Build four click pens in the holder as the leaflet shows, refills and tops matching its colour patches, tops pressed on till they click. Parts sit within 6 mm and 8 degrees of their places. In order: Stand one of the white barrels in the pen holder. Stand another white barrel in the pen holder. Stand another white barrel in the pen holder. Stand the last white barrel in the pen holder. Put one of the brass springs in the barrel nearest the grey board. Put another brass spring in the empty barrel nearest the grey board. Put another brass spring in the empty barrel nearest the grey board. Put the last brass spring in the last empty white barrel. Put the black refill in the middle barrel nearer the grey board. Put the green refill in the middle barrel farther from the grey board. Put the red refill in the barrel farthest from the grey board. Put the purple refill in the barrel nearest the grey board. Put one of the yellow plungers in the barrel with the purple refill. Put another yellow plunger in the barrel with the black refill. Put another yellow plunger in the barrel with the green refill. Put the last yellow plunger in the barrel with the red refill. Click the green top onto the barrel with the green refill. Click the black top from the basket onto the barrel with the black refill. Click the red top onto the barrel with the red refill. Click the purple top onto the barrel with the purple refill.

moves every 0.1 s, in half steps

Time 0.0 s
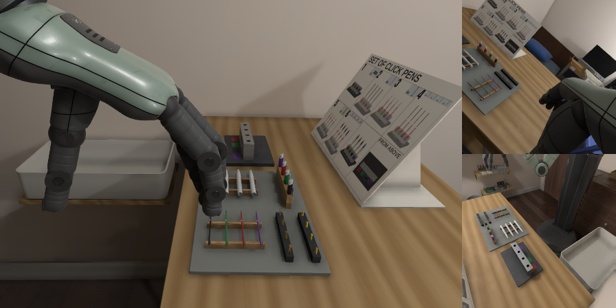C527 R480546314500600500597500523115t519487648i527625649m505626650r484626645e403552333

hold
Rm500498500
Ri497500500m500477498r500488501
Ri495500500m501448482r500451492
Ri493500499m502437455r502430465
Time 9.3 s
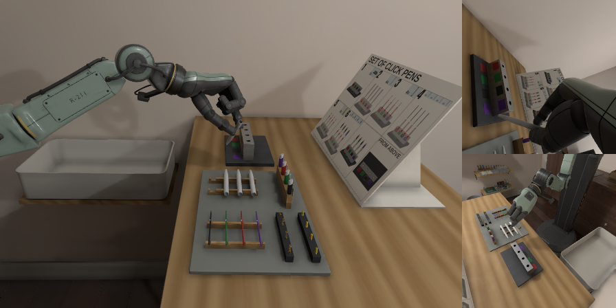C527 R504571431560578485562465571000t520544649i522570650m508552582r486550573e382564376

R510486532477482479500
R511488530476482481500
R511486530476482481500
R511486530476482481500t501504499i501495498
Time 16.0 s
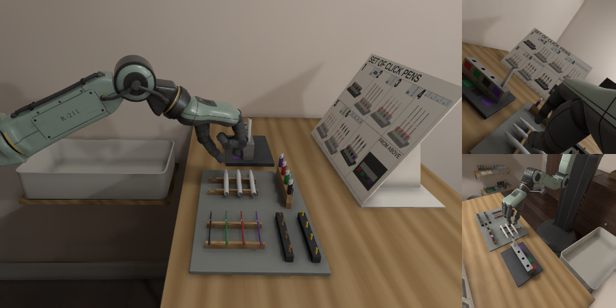C527 R501583413526595516593471524007t520538649i521575650m508553590r486549580e381565370

R502510463523518521500
R501512465525518521500
R501514467524516519500
R500516471519514515500
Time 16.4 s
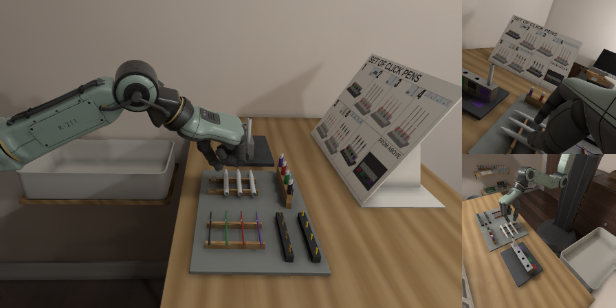C527 R501586406515594531598482508007t520538649i521575650m508553590r486549580e382564368

R499518479513510512500
R501512490509506506500
hold
hold
hold
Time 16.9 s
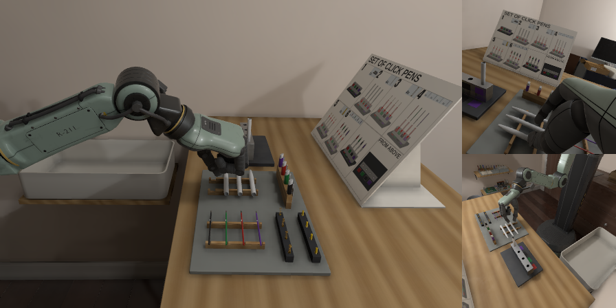C527 R501588405512593536599486503007t520538649i521575650m508553590r486549580e382564367

R500516500498500499500t500502500
R500532500496498499500t500506499i500496499m500500498r500500498
R499536502t500502500i500499500m499500500r501500500
R499530502t500502500i500499500
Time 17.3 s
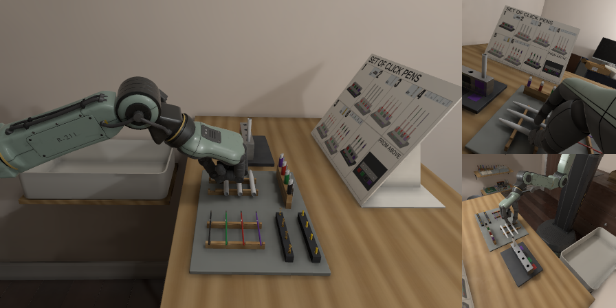C527 R501593405512593534599486504002t520541649i521573650m508553589r486549579e381565366

R498526499t500498500m500500501r500500501
R501522498
R500512500
hold
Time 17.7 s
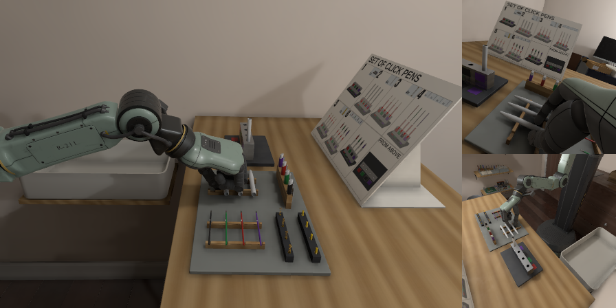C527 R501598405512593534599486504004t520540648i521573650m508553589r487549580e380565366

hold
Rt499501500
Rt499504500i500496500
hold
Rt499504500i500496500
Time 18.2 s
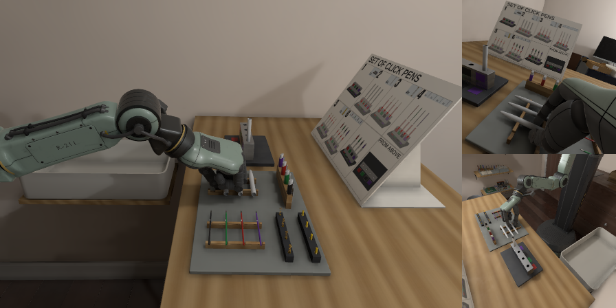C527 R500598405512593534599486504000t520542649i521570650m508553589r487549580e380565366

Rt500504500i501496500
Rt500502499i500498499
Rt500505498i501496498m500500496r500500497
R500492500t500503499r500500496
